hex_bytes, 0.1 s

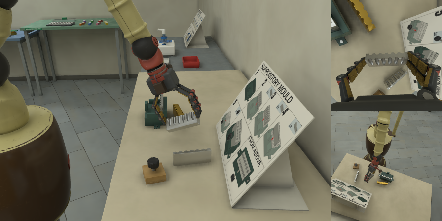R 45 460 859, 41 91 -5, 86 -41 -29, 120. Base. Camera 1426, -1 45 90, 100 2 0

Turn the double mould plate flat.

7FC8037F27FC8858962F4800800800
